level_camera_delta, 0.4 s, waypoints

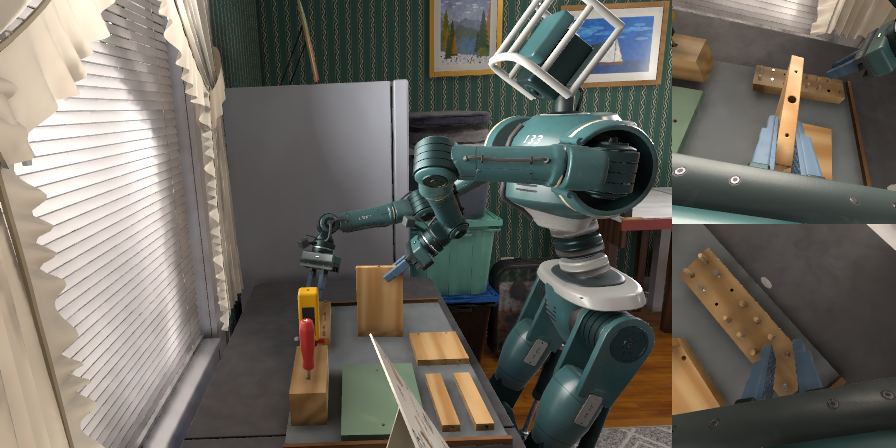R -86 523 1326, -23 89 -39, -87 0 50, 22. L 119 427 1192, -77 64 7, 9 0 100, 15. Base. Camera 1351, -1 23 97, 100 4 0

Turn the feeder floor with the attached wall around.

R501502501 L500500500500500499523 B500500500
